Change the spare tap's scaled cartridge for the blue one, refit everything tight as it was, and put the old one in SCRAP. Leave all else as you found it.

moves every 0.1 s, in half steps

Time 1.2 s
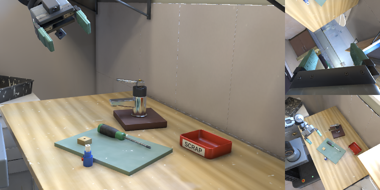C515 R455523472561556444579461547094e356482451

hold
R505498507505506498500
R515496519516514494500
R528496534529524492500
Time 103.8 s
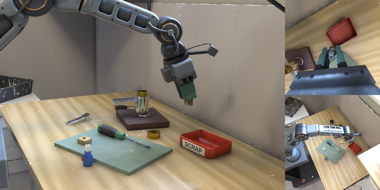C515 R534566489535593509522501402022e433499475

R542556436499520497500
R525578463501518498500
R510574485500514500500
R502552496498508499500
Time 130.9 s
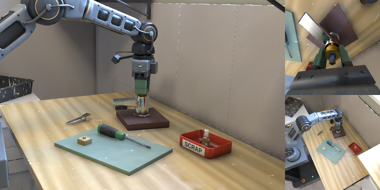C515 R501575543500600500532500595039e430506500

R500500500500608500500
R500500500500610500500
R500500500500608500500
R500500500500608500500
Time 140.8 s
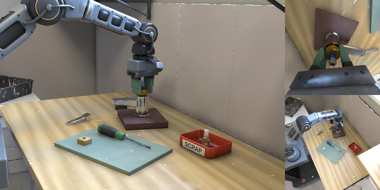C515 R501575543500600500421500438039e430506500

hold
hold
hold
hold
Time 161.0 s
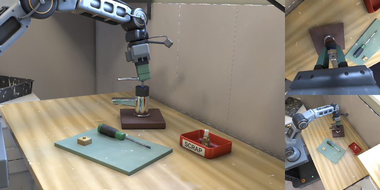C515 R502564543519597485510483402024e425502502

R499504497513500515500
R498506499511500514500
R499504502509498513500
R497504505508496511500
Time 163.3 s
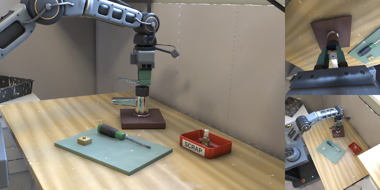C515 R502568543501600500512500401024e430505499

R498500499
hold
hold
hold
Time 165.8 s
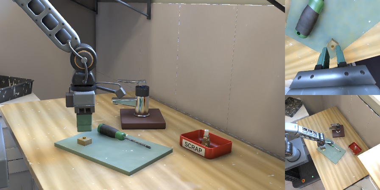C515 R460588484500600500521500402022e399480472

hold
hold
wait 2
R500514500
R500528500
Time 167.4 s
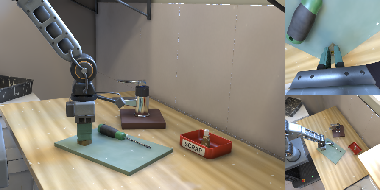C515 R460594484500600500521500402010e404481473

hold
hold
hold
R501502498500500500497
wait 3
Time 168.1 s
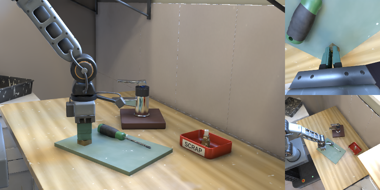C515 R460594484500600500521500402007e404481473

R500490500
R500478500500498500500
R500470500500490500500
R500466500500480500500
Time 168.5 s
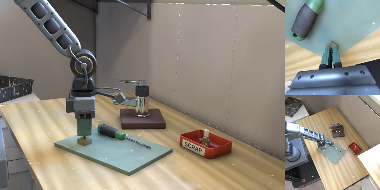C515 R460590484500600500524500403007e401480472

R502448501500458500500
R500428500500438500500
R501416503500422500500
R506412510500412500500
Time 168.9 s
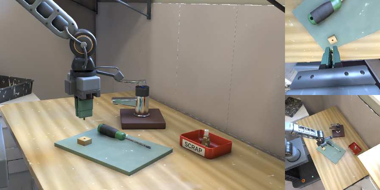C515 R460575484500600500563500423007e391478470

R514424522500408500500
R524442534500408500500
R533458547499408502500
R539470557499408502500
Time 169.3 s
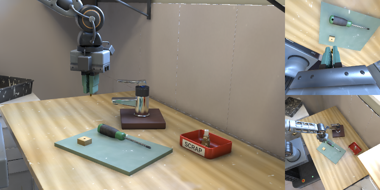C515 R465561492500600500598500483007e390478470

R542478565500410500500
R547484569501410498500
R548490574501408498500
R551496578500408500500
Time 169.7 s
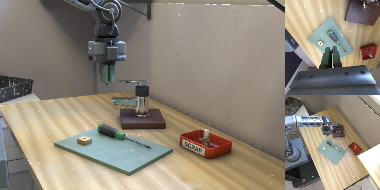C515 R474557505500600500591500542007e401480476

R554500582502408501500
R556502582502408501500
R556502582501408498500
R555502584501410498500
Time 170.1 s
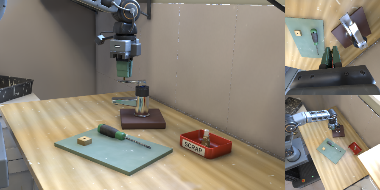C515 R486557523499600500541501591007e414488487

R553502579501414498500
R548502570503422499500
R537502553502440501500
R525502536500462500500
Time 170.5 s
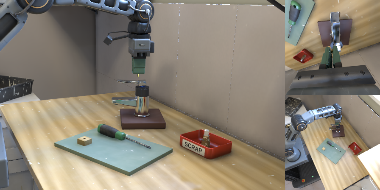C515 R498558540499600500476500597007e426500496

R512500517501480498500
hold
hold
hold
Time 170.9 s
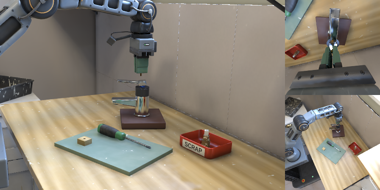C515 R499558542500600500467500594007e427502498

hold
R502504501
R504508502
R505510503
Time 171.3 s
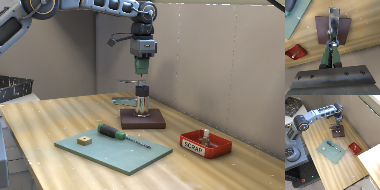C515 R500559543500600500467500595007e427502498

R504510502
R502510501
R502510501
R502508501
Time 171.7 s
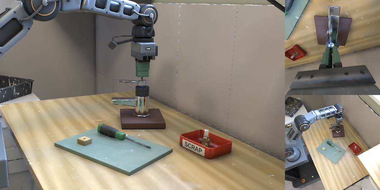C515 R500561543500600500467500595007e428503499

R500506500
hold
R498502499
R498502499
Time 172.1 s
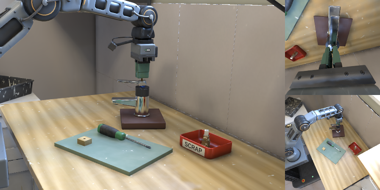C515 R500562543500600500467500595007e428503499

R498502499
R500502500
R500504500
R500506500
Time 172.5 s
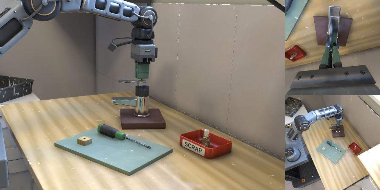C515 R500562543500600500467500595007e428503499

R500510500
R500512500
R500500500
hold
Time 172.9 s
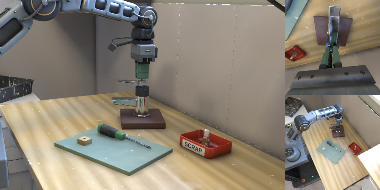C515 R500562543500600500467500595007e428503499

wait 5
R500504500
R500506500
hold
R500508500
hold
R500506500
hold
R502506501
hold
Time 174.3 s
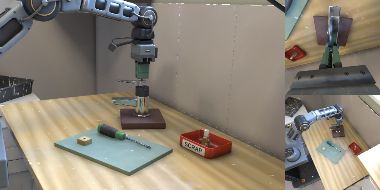C515 R500562543500600500467500595007e428503499

R501506498
R499506497
hold
R498506499
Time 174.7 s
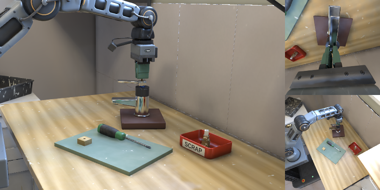C515 R500563543500600500467500595007e428503498

R496506498
R496506500
R496506503
hold
R498506504
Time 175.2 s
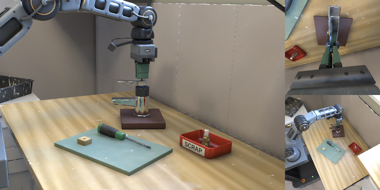C515 R500563543501600500468500595007e428503498

R499506506
R500506504
R502506501
hold
R504506500
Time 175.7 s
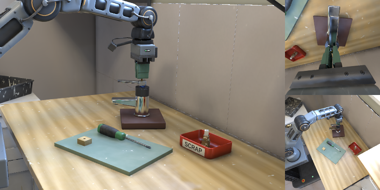C515 R500563543500600500467500595007e428503499

R505506498
R504506495
R499502497
R499502502
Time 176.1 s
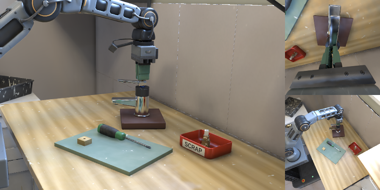C515 R500564543500600500467500595007e429503499

R499504502
R499504502500500500504
R499504502
R499506502
R502508501
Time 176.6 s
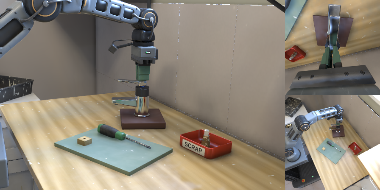C515 R500564543500600500467500595007e429504499

R502510501
hold
R500508500499500502500
hold
R500506500
hold
R500500500500500500500
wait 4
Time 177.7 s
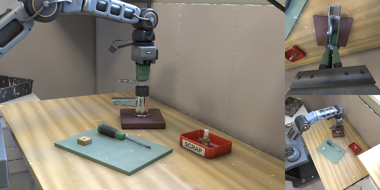C515 R500564543500600500467500595007e429504499

R500500500500546500500
R500502500500592500500
R500502500500608500500
R500502500500608500500
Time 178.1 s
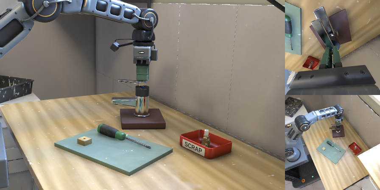C515 R500564543500600500522500597007e429504499

R500502500500608500500
R501502498500608500500
R501502498500610500500
R501502498500610500500
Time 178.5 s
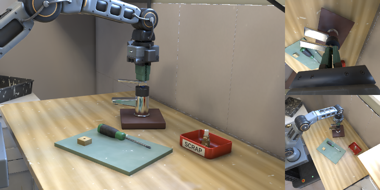C515 R500564543500600500587500549007e429504499

R501502498500608500500
R500502500500608500500
R500502500500608500500
R500502500500610500500
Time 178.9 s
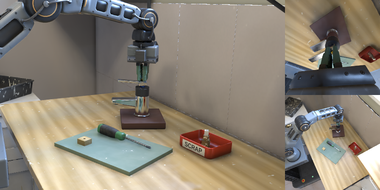C515 R501564543500600500595500469007e429504499

R500502500500610500500
R500502500502608501500
R500502500502608501500
R500502500500608500500
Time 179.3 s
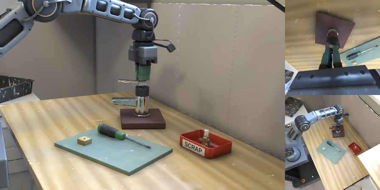C515 R501564543500600500550500413007e429504499

R500500500499608502500
R500500500499610502500
R500500500500610500500
R500500500500608500500
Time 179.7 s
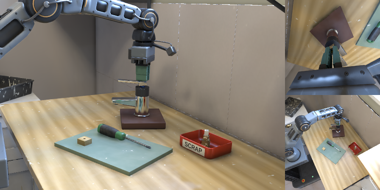C515 R501564543500600500459500409007e429504499

R500500500500608500500
R500500500500608500500
R500500500499608502500
R500500500499608502500
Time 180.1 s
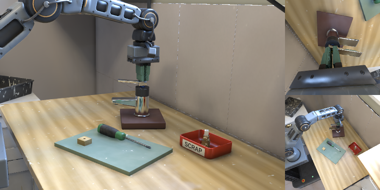C515 R501564543499600500405499469007e429504499

R500500500500608500500
R500500500500610500500
R500500500499610502500
R500500500499602502510
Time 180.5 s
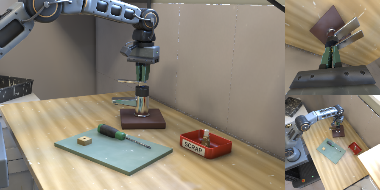C515 R500564543499600500413499549007e429504499

R500500500500562500509
R500500500500522500500
hold
hold
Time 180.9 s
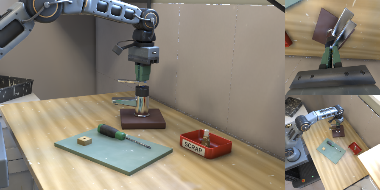C515 R500564543499600500431499572007e429504499

hold
hold
hold
hold
hold
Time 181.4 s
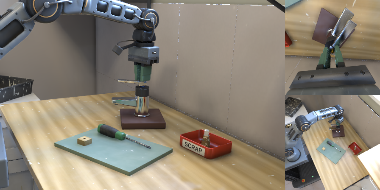C515 R500564543499600500430499572016e429504499

R500500500501452498500
R500498500501406498500
R500498500501394498500
R500500500501392498500
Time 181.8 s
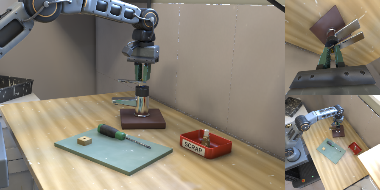C515 R501564543500600500403500524016e429504499

R500500500500390500500
R500500500500390500500
R500500500500392500500
R501500498500392500500
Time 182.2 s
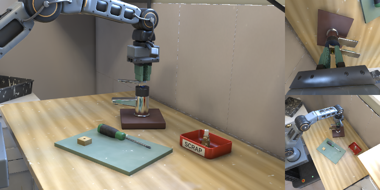C515 R500564543500600500417500444016e429504499

R500500500500392500500
R500500500500392500500
R500500500501392498500
R500500500501392498500
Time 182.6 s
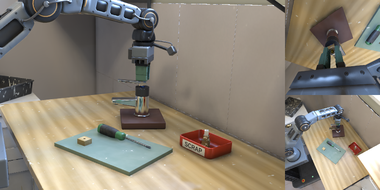C515 R501564543500600500485500401016e429504499

R500500500500390500500
R500500500500390500500
R500500500500392500500
R500500500500392500500
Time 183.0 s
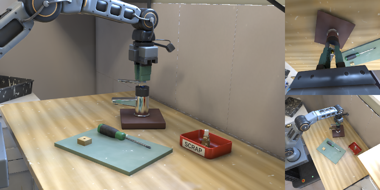C515 R500564543500600500564500423016e429504499

R500500500500392500500
R500500500500392500500
R501500498500392500500
R500500500501390498500
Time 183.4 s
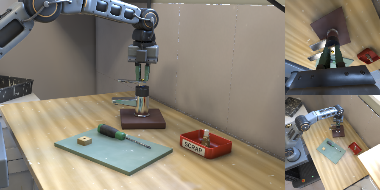C515 R501564543499600500600501495016e429504499

R500500500501390498500
R500498500500392500500
R500500500498392499500
R500500500500390500500
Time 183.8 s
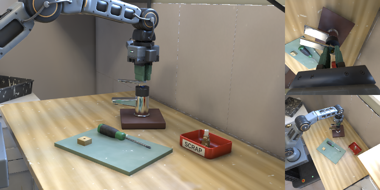C515 R501564543500600500571500571016e429504499

R500500500500392500500
R501502498500392500500
R500502500502392501500
R500500500502398501484
